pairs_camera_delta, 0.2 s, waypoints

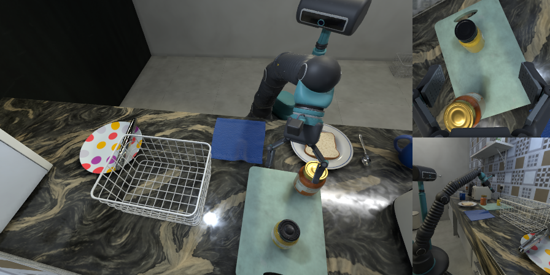R 203 88 487, -18 96 22, -81 -27 52, 96. Camera 636, -10 -60 -79

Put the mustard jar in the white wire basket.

position x=+9 y=+28 z=-13 rotation rx=-2.2 ry=-11.2 rz=-1.9
